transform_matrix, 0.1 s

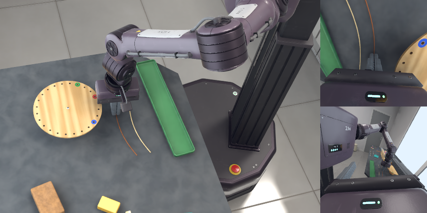R 349 -87 1172, -34 94 -7, 86 34 38, 110. L 402 371 862, 0 0 -100, 96 27 0, 1. Camera 355 1189 2115, -5 -56 -83, -99 -8 11
right matrix: -0.376 0.860 -0.344 0.349 -0.069 0.344 0.936 -0.087 0.924 0.376 -0.070 1.172; gripper: 0.110
left matrix: -0.271 0.962 -0.002 0.402 0.962 0.271 0.000 0.371 0.000 -0.002 -1.000 0.862; gripper: 0.001

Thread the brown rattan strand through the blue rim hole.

right matrix: -0.377 0.860 -0.343 0.350 -0.069 0.343 0.937 -0.087 0.924 0.377 -0.070 1.172
left matrix: -0.238 0.971 0.019 0.403 0.971 0.237 0.028 0.371 0.023 0.025 -0.999 0.870; gripper: 0.000
